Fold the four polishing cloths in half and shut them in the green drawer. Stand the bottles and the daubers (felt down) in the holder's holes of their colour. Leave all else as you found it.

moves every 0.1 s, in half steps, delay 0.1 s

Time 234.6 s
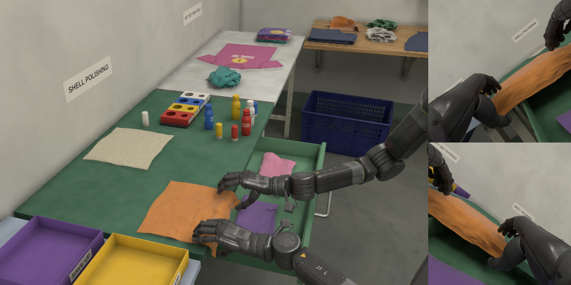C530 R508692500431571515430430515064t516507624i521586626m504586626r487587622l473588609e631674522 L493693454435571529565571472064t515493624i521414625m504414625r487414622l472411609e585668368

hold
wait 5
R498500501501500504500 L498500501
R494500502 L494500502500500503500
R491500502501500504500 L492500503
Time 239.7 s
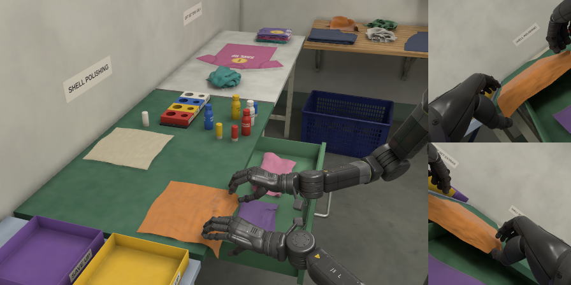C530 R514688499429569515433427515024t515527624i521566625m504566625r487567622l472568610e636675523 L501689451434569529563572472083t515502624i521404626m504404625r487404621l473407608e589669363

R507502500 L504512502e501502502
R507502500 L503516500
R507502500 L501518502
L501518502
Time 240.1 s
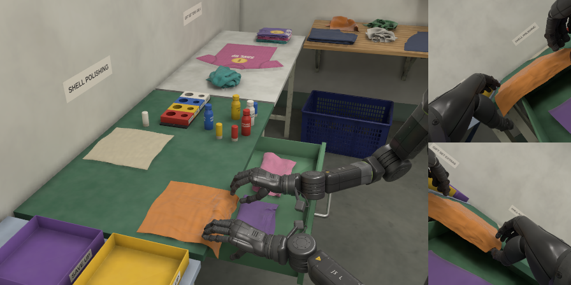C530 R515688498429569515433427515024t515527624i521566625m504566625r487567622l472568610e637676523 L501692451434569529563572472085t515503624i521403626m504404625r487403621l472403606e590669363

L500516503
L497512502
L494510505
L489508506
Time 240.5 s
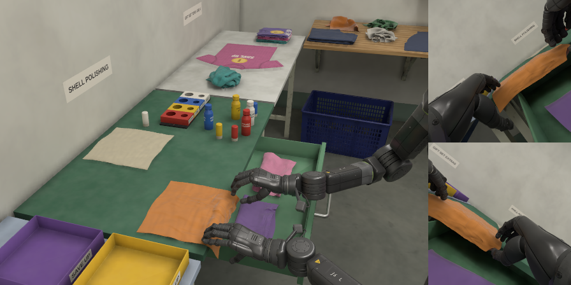C530 R515688498429569515433427515024t515527624i521566625m504566625r487567622l472568610e637676523 L501695452434569529563572472085t515503624i521403626m504404625r487403621l472403606e591670365

L486506508
L482502509
L480500510
L479496508
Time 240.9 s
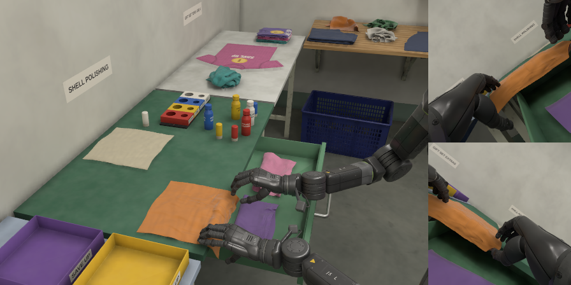C530 R515688498429569515433427515024t515527624i521566625m504566625r487567622l472568610e637676523 L497696453434569529563572472085t515503624i521403626m504404625r487403621l472403606e589671368

L480494507
L480492507
L482492506
L482492506
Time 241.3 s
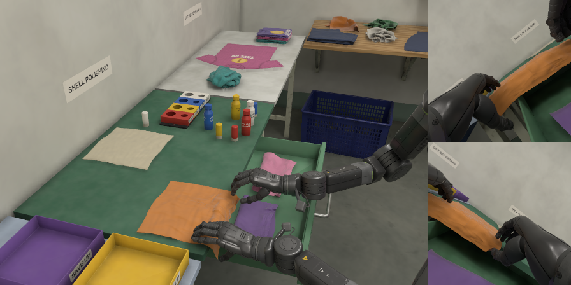C530 R515688498429569515433427515024t515527624i521566625m504566625r487567622l472568610e637676523 L493695454434569529563572472085t515503624i521403626m504404625r487403621l472403606e587670370

L485492506
hold
hold
R503498500
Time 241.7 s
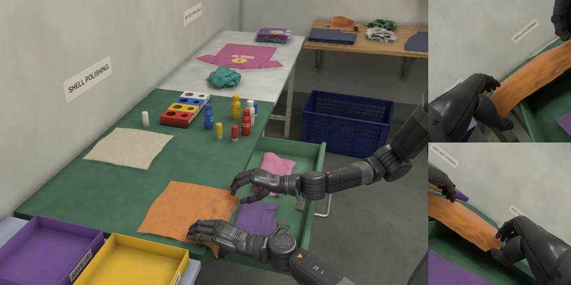C530 R515688498429569515433427515024t515527624i521566625m504566625r487567622l472568610e637676523 L491695455434569529563572472085t515503624i521403626m504404625r487403621l472403606e585670371

hold
Rt500497500i500503500m500503500r500504500l500504500 Lt500497500i500501500m500503500r500504500l500502501
R501502502500500497500t500491500i500509500m500509500r500509500l500510500 L506498498t500491500i500507500m500508500r500509500l500507503
R501504502t500488500i500512500m500512500r500511500l500512500 L510496497t500488500i500511500m500512500r500513500l500511503
R500504500500500500500r500509500 L512496496501498502500t500488500i500510500m500512500r500513500l500511502
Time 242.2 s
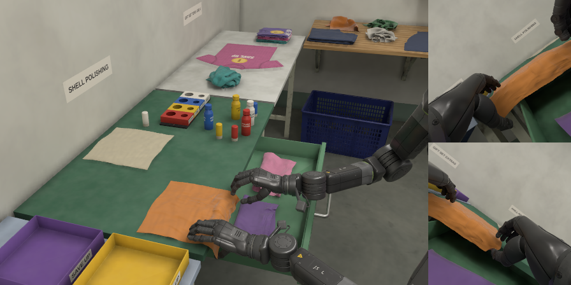C530 R516689498430569515432428515035t515522624i521572625m504572625r487573622l472575610e637676523 L492694455434569529563572472074t515498624i521408626m504409625r487409621l472407608e586670371

R498504501m500505500 L512496496t500488500i500510500m500512500r500512500l500511500
R498504501 L512494496501500502500t500489500i500510500m500512500r500512500l500511500e503498490
R497502502501500502500l500501500 L510492497t500490500i500511500m500512500r500512500l500512500
R496502501 L509494496t500491500i500512500m500511500r500505500l500505500
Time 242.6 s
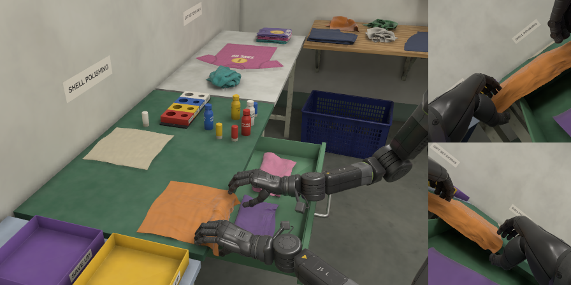C530 R515690499429569515433428515049t515515624i521579625m504579625r487579622l472581610e637676522 L494694454433569529563573473046t515483624i521421626m504424626r487425621l472423609e587670369

R496502501 L509496496501500502500t500492500i500506500m500506500r500505500l500505500
R494504502 L511496494t500497500i500506500m500502499l500503500
R495504504 L512496496501500502500t500497500
R495506504 L510494497t500497499i500505499m500505499r500506500l500506500
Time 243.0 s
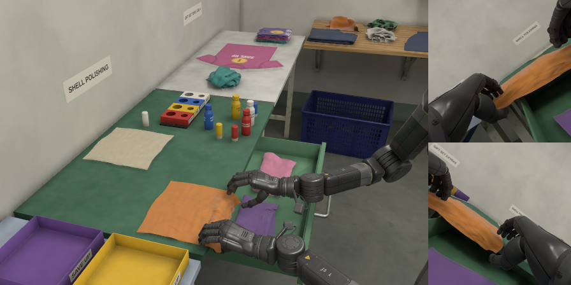C530 R514691499429569516433427514050t515515624i521579625m504579625r487580622l473582610e636676522 L495693453433568530562574473032t515476624i521430626m504428626r487432621l472429609e588670368

R495508504 L509492498t501492498i500507498m500506499l500506500
R495508504 L509492498t501488497i500509498m500507499r500505500
R495506504 L509492498
R495504504 L506492498r500502500l500502500
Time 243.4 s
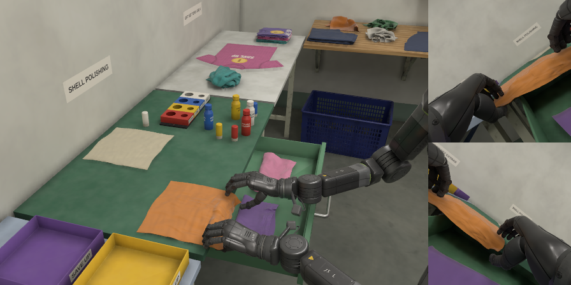C530 R513692499429569516433427514050t515515624i521579625m504579625r487580622l473582610e635676521 L497692453432567530562574473015t516466622i521437625m504435625r487437621l472435609e589670367

R494502502 L506492498t500500501m500502500r500503500l500503500
R492500503 L506492498t500503501l500503500
R492500503 L506492498t499504502i500500501r500503500l500503500
R494500505 L504492499t499504501
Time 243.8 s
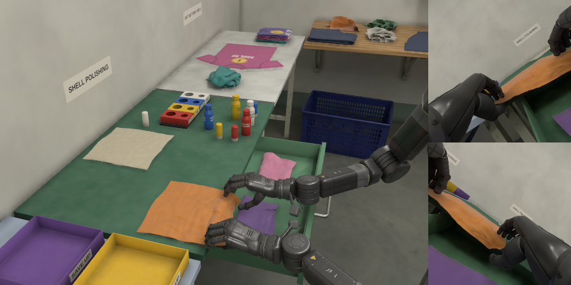C530 R511693500429569516433427514050t515515624i521579625m504579625r487580622l473582610e634676521 L498690452433567530562574473012t516465623i521440624m504437624r487440621l472438609e589670366

R495500504 L504492499r500502500l500502500
R495498504 L504492499t500507501i500493500m500495501r500493500l501493500
L504492499r500490500l500490500
R498496501 Lr500492500l501493500
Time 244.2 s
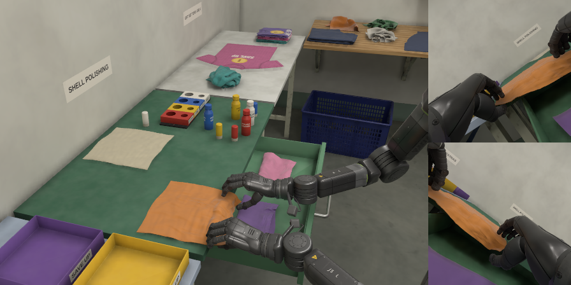C530 R510693500429569516433427514050t515515624i521579625m504579625r487580622l473582610e633675521 L499689452433568530562574473020t515471624i521436625m504435625r487438621l472436609e589670365

L501496502r500496500l500496500
hold
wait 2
R501500504t500506501i500495501m500494500r500494500l500496500 Lt500494500i500504500m500505500r500505500l500505500
R500500507498500501500t500511501i500489501m500488500r500488500l500491500 L500500500499500498500
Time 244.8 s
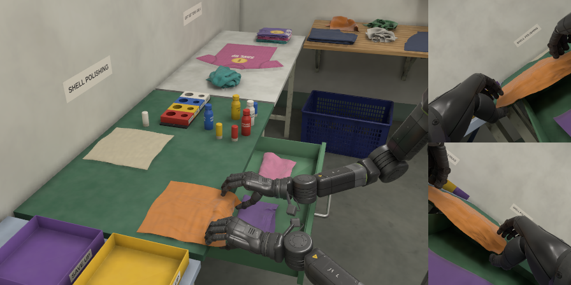C530 R510693500429569516433427514049t515515624i521579625m504579625r487579622l473582610e633675521 L499689452433568530562574473026t515474624i521432625m504433625r487432621l472430609e589669365

Rt500512500i500488500m500488500r500487500l500490500 L502500499m500505500r500505500l500505500
R504498505t500504499i500498499m500498499r500494500l500492500 Lt500496500i500504500m500505500r500505500l500506500
R505498504t501508498i500494499m500495499r500494500l500492500 L504498499t500496500m500505500r500505500l500506500
R507496502t501512497i500492498m500494498l500493500 L504498499t500496500i500504500m500506500r500505500l500506500
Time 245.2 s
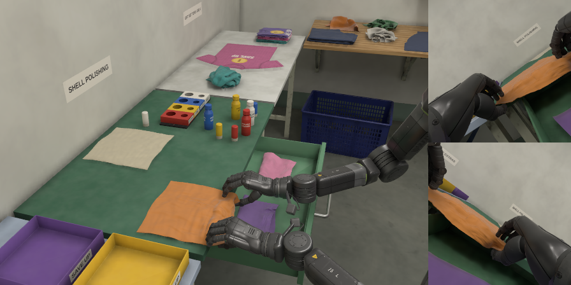C530 R510693501428568515433427515031t515525624i521571625m504571626r487567622l473571610e634675522 L499689452433568530563573473014t515467624i521438625m504439626r487439622l472438609e589669364

R507492500t501512497 L506496498t500496500i500504500m500506500r500505500l500506500
R509492498 L506496498499500498500t500496500i500504500m500506500r500505500l500506500
R509490498t500504499i499495499m500496499r500498500l500498500 L506496498t500496500i500504500m500506500r500505500l500506500
R507490500 L504496499499500498500t500495500i500504500m500506500r500505500l501506500
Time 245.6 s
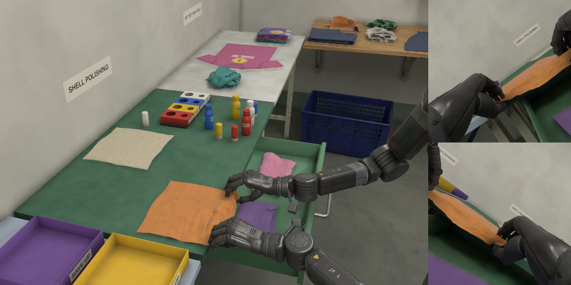C530 R511692501429568515433427515012t516537621i521564624m504565624r487563622l473565610e635675522 L500689451433569529563573473003t515463624i521442625m504447626r487445622l472446610e589669364

R504488499t500502500i500497500 L503496500499500498500t500495500i500504500m500506499r500505500
R504488499m500498500r500498500l500498500 L501494502t500495500i500505500r500505500
R504488499t500499501 L501494502499500498500t499494500i500505500
R506490498t499497502i500501501m500499501r500498500l500498500 Lt499493499i500506499
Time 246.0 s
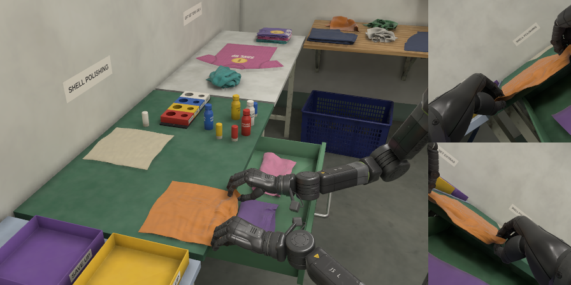C530 R512690501429568515433427515007t516539621i521560624m504562624r487561622l473563610e635675523 L500688451434569529564572472000t516460625i521445626m503451626r487452622l473450610e588668363

R505490496t499496502r500498500 L500496500499500498500t499497498i500508498
R505490496r500498500l500498500 L500496500499500498500t500491497i499507498m501503499
Rm500499500r500497500l500497500 Lt500485495i499509497m501505498
Rt500498500 Lt501480494i498510496m501505498
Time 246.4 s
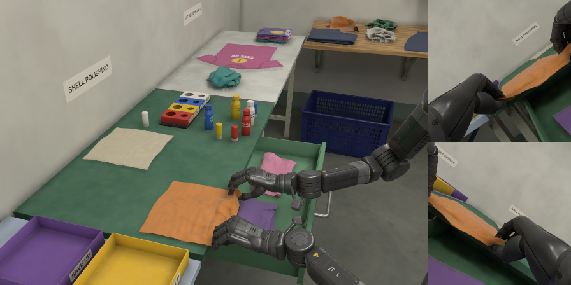C530 R513688500429568515433427515012t515535623i521562625m504562625r487558622l473561610e635675523 L500688451435570528565571472000t515461626i521448626m504452626r487453622l473451610e588668363

Li499510496
Lt501481494
hold
hold
Rt500499500
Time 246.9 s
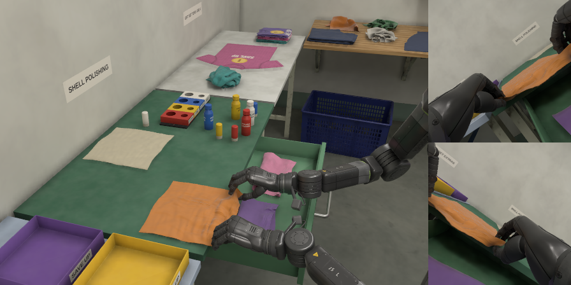C530 R513688500429568515433427515013t515533623i521562625m504561625r487557622l473559610e635675523 L500688451435570528565571472000t516458626i522446627m504452626r487453622l473451610e588668363

Rt500499501 Li498512496
R503496500501500504500
R507492500502500509500
R510492497504500512500 Lt501481494
R510494497503500510500
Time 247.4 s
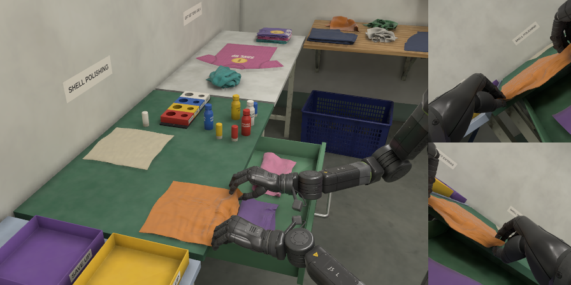C530 R514687500426565516437424514014t515532624i521562625m504561625r487557622l473559610e637676522 L500688451435571528565571472000t516459626i521447626m504452626r487453622l473451610e588668363

R507496500503500508500
R506498501501500504500
L501498502
hold
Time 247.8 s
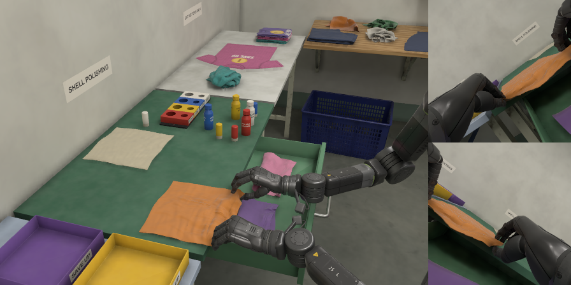C530 R515687500423562517439422513014t515532624i521562625m504561625r487557622l473559610e639677521 L500688451435570528565571472000t516458626i521447627m504452626r487453622l473451610e588668363

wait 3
R498498501
hold
R500498503
hold
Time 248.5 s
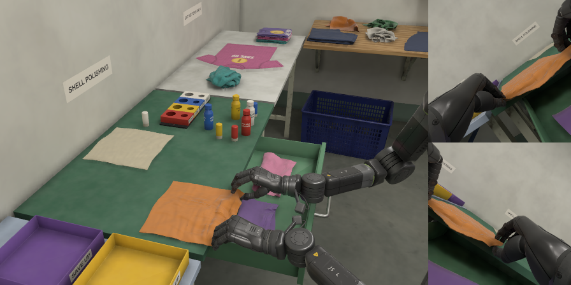C530 R514687500423562517439421513014t515532624i521562625m504561625r487557622l473559610e638677521 L500688451435570528565571472000t516458626i521447627m504452626r487453622l473451610e588668363

R501498502
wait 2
R503500500t500502499i500499500
R507500500500500503500t501506498i500497499m500498500
R509502498501500504500t501510497i500495499m500497500
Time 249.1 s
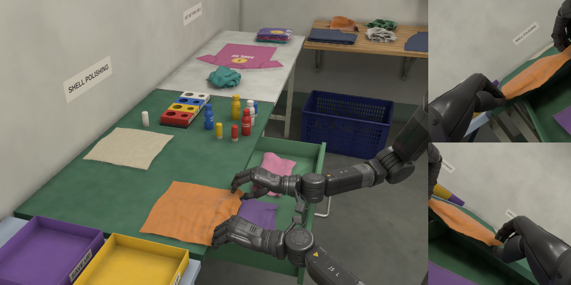C530 R515687500423562517440421513012t515534624i521561625m504561625r487557622l473559610e639677521 L500688451435570528565571472000t516458626i521447627m504452626r487453622l473451610e588668363

R509504498t501511497i500494498m500497499
R509504498
R509504498m500498499r500499500l500499500
R507502500i500497500
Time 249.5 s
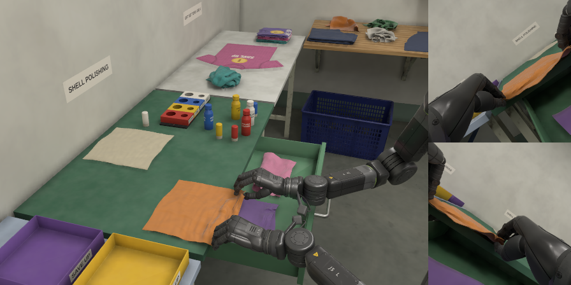C530 R516688500422560517441420513000t516542622i521557624m504558624r487556622l473558610e641677520 L500688451435570528565571472000t516458626i521447627m504452626r487453622l473451610e588668363

R504502499
R503500500t500504499r500499500l500499500
Ri500497499m500499500r500498500l500498500
Ri499496499m500498500
Rt500505499
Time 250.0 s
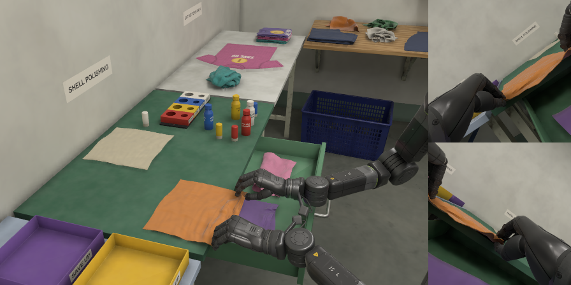C530 R517688499422560517441420513000t516542622i521557625m504556624r487554622l473556610e641677520 L500688451435570528565571472000t516458626i521447627m504452626r487453622l473451610e588668363

hold
Rt500506498i500495499m500498500r500499500l500499500
Rr500498500l500498500
R501494502t500506498i500494498m501497500 L501494502499500498500
R503488500499500498500i500494498 L503490500
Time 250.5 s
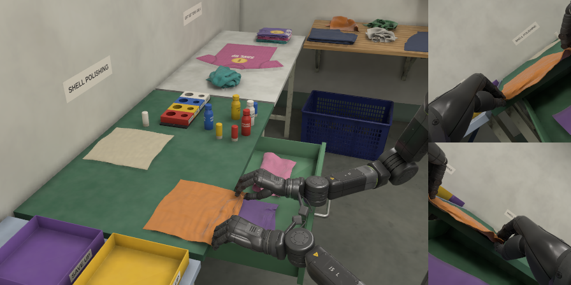C530 R517688499422560517441420513000t516543622i521556625m504555625r487552622l473554610e641677520 L500688451435571528565571472000t516458626i521447627m504452626r487453622l473451610e587668363

R503482500499500496500t500507498 L503482500499500496500
R503476500500500493500i500494498r500499500l500499500 L503476500498500494500
R503470500498500491500m500497499 L503470500497500492500
R503468500497500490500i499493498 L504468499497500492500
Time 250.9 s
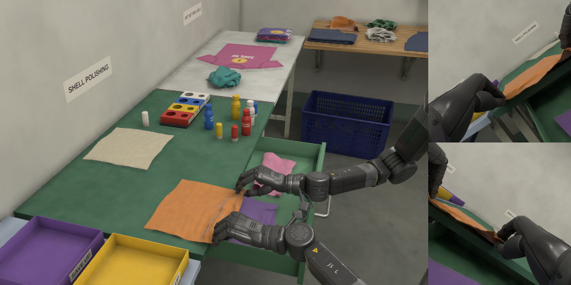C530 R517684499425564517438423513000t516543623i521556625m505555625r487551622l473553610e640677522 L501684451438573527567568471000t516458626i521447627m504452626r487453622l473451610e585666361

R503466500496500488500 L506466501497500492500
R503466500496500488500t500507498r500499500l499499500 L506466501497500492500
R504466499498500487500t500508497 L506464501497502492500
R504466499499500488500m500497499 L506464501497502492500
